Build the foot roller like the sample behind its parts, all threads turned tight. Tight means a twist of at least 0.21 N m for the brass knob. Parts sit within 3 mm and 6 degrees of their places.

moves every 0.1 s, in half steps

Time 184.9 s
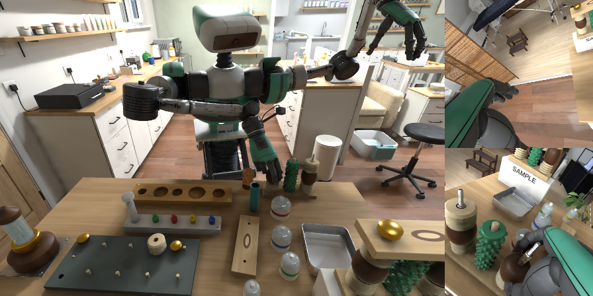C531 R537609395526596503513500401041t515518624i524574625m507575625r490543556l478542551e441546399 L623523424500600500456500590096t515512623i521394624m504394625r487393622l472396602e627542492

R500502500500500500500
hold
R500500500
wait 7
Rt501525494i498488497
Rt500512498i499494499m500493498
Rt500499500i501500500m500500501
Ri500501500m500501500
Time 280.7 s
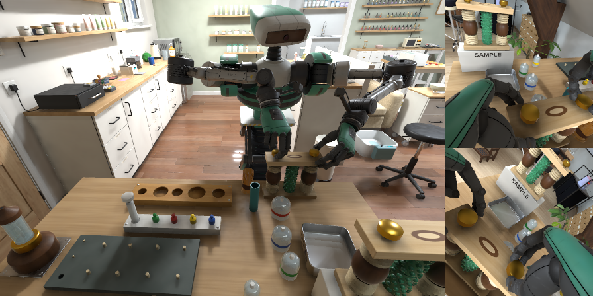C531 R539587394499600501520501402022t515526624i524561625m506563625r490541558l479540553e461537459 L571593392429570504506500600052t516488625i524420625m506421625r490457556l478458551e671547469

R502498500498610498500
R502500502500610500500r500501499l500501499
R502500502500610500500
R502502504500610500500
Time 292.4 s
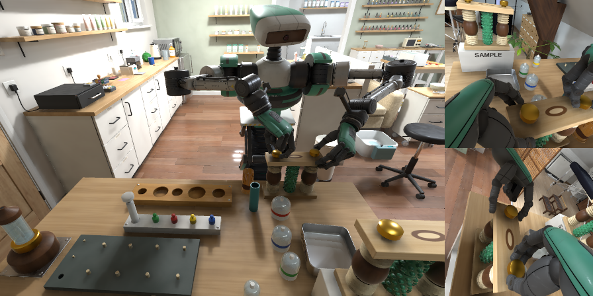C531 R539587395499600500579501439021t515528624i524563625m506565625r490541558l478540553e456548460 L571593392429570504506500600052t515487625i524420625m506420626r490457556l478458551e671548469

R500500498498610500500r500501498
R499500496500612498500l500501499
R499500496500612498500
R499500496498612498500t501524492r500501499
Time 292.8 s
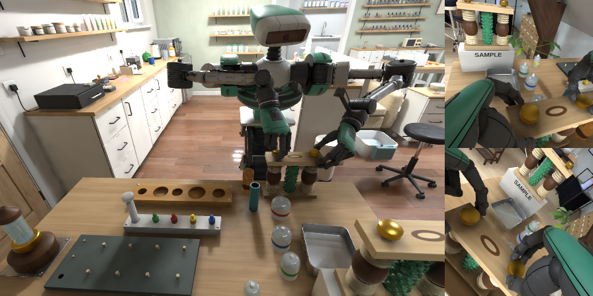C531 R539587395500600501514501401021t516528624i524563625m505565625r490542556l478541551e459542459 L571593392429570504506500600052t515488625i524420625m506420626r490457556l478458551e671548469

R500500498498610500500
R500500498500610500500
R500500500500610500500
R498500500500610500500
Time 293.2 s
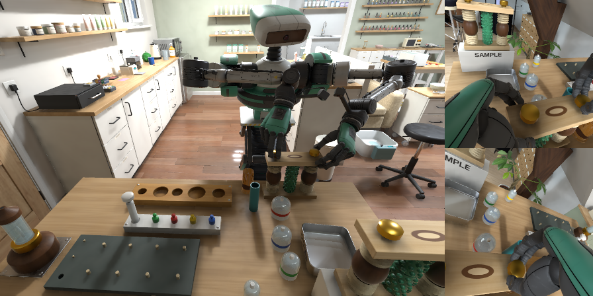C531 R538587394500600500441501420021t515528624i524562625m505565625r490542556l478542551e474539451 L571593392429571504506500600052t515488625i524420625m506420626r490457556l478458551e671548469

R498502502500610500500
R499502504500610500500
R501504504500606500500
R501504504500570500500
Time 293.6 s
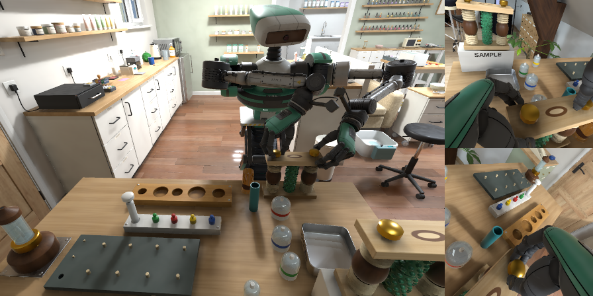C531 R538587394500600500402500482021t515528624i524562625m505565625r490542556l478542551e492539446 L571593392429571504506500600052t515488625i524420625m506420626r490457556l478458551e671548469

R500502502500530500500
R500502502
hold
Rt501519494i499491497m500491497e500490502
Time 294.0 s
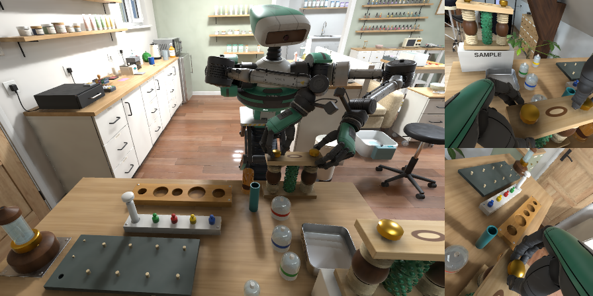C531 R538587394500600500401500488021t515528624i524562625m505565625r490542556l478542551e496537446 L571593392429571504506500600052t515488625i524420625m506420626r490457556l478458551e671548469

Rt500508498i499496499m500496499 Lt502470494
Rt500499500i500501500m500501500e502488502
Rt500499500m500501500
R502502502500494500500t500498500i500502500m500501500e503482506
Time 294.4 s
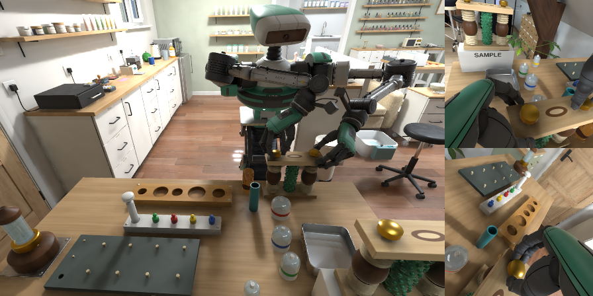C531 R538587394500600500401500488025t515526624i524564626m505567626r490542556l478542551e496534447 L571593392429571504506500600052t515488625i524420625m507420626r490457556l478458551e671547469

R502502500500462500500t500498500i499502500m500502500e482460516
R502496498500422500500t500495500i499506500m500505500r500500501l500500501
R500494500500400500500t500494500i499509499m501507499r500500503e425464526
R498496500500396500500t500496500i500507500m501505500r500499504l501498505
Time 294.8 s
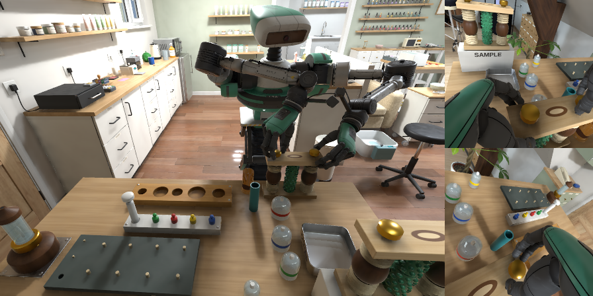C531 R539587394500600500421500439037t514521624i523572625m506573625r490542558l478541552e488527451 L571593392429571504506500600052t516488625i524420625m507420626r490457556l478458551e671548469

R500498500500396500500i500503500m501502500r500498507l500499503
R500498500500396500500l501497504
R500496500500396502500m500499500r500500503l501498503
R498496500500396502500r500500502l501499503
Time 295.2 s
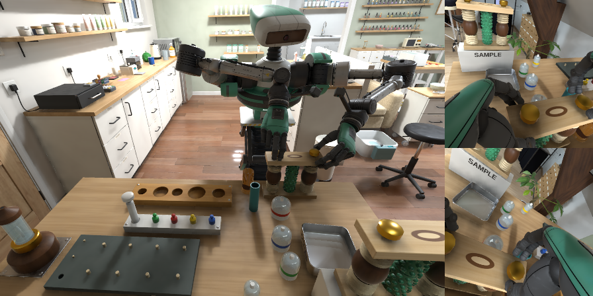C531 R539587394499600501483500401039t514520624i523574625m506574625r490541564l479538557e470529457 L571593392429570504506500600052t515488625i524420625m507420626r490457556l478458551e671548469

R498498500502396500500r500500502
R498498500502396500500
R498500500502398500500l500500501e452536522
R498500500502400498500
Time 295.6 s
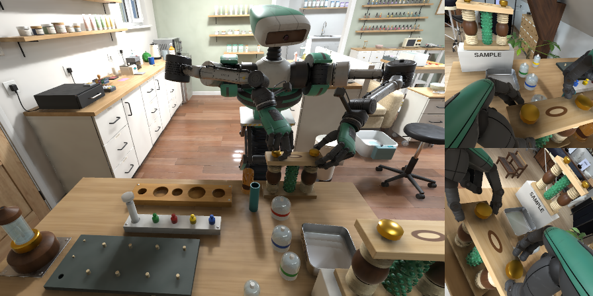C531 R539587395498600501546501411038t514520624i523574625m506573625r490540566l479539559e457536462 L571593392429571504506500600052t515488625i524420625m507420626r490457556l478458551e671548469

R500498500502400498500
R500498500502400498500l500501501
R498500500502400500500
R498500502502398500500
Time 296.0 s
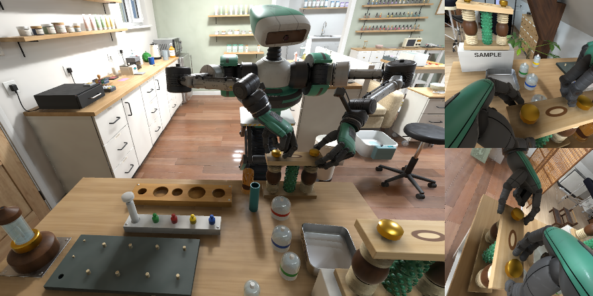C531 R538586395499600500595501470038t514520624i523574625m506573625r490540566l479539560e457545460 L571593392429571504506500600052t515488625i524420625m507420626r490457556l478458551e671548469

R500500502502424498500e537522471
R502500502500464498500
hold
hold
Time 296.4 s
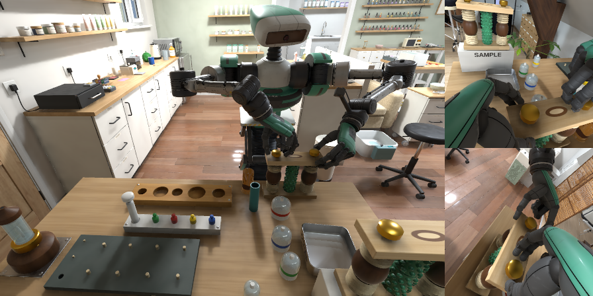C531 R539586395500600499600500495038t514520624i523574625m506573625r490540566l479539560e462548456 L571593392429571504506500600052t515488625i524420625m507420626r490457556l478458551e671548469

R500498500500500500500t501501500i500499500m500499500
R500500500t501505500i500495500m500495500
R498500502m500495500
Rt500505500i500495500m500495500
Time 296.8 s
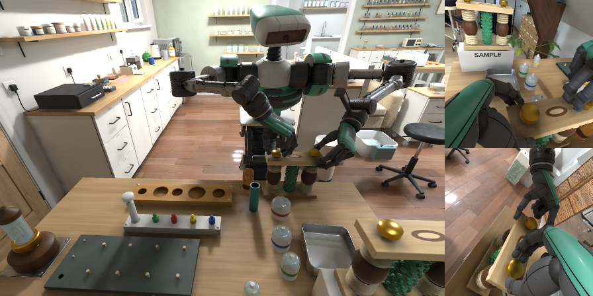C531 R538586395500600499600500495030t515524624i523569625m506569625r490540566l479539560e462548456 L571593392429570504506500600052t515488625i524420625m507420626r490457556l478458551e671548469

R498498502t500504500i500495500m500495500
Rt500504500i500495500m500495500
Rt500499500i500495500m500499500
Rt500503499i500499499m500498499
Rt501513497i500495498m500494497r500500498l500500498
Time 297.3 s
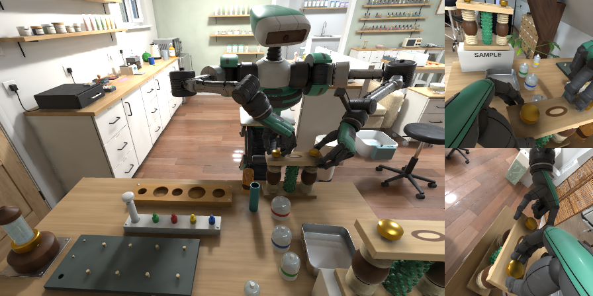C531 R538586395500600499600500495025t515525624i524565625m506566626r490540566l479539560e462548456 L571593392429570504506500600052t515488625i524420625m507420626r490457556l478458551e671548469

R500500500t502522494i499491497m500490496r500500497 Lt503470493m499515496
R500500502500502500500t502525492i498489497m499488495l501500497
R500500500500528500500r500500497
R500500498500566500500i498489496m499488495r500500497l501501497
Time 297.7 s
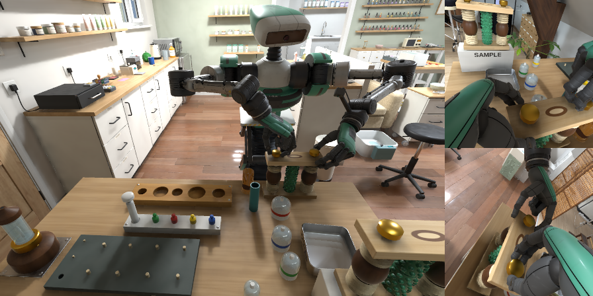C531 R538586395499600500599501488022t515528624i523565625m505565625r490540563l479539557e460548457 L571593392429571504506500600052t516488624i524420625m506420625r490457556l478458551e671548469

R502500498500592500500i499488496
R502500500498600500500r500500497l500500498
R502498498498602498500l500500498
R502498498498602498500r500501497l500500498
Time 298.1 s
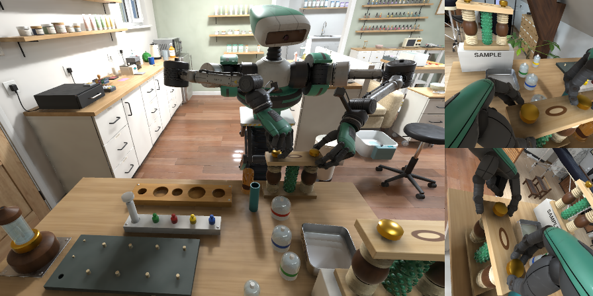C531 R539587395499600500564501423022t515528624i524564625m505565625r491540559l479540554e455541462 L571593392429570504506500600052t517487624i524420625m506420625r490457556l478458551e671548469

R501498496498602498500
R501498496498602498500r499501498l500501498
R501498496498602498500 Lt501470494
R502498498500602498500
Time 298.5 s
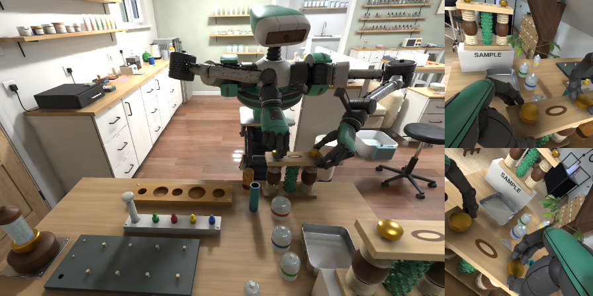C531 R539587395500600500498500400022t514528624i524564625m505565625r490541557l479541552e462534459 L571593392429571504506500600052t517487624i524420625m506421625r490457556l478458551e671548469

R502500498500602500500t504523493r500502499l500501499
R502500498500600500500
R500500500500590500500
R500500500500574500500
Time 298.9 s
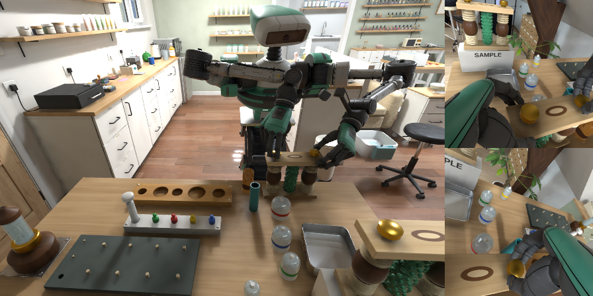C531 R538587394501600500438501422022t515528624i524564625m505565625r490543556l478542551e476532452 L571593392429571504506500600052t516488624i524420625m506421625r490457556l478458551e671548469

R500502500500564502500
R500502502500560502500
R500504502502558500500
R500502502502558500500
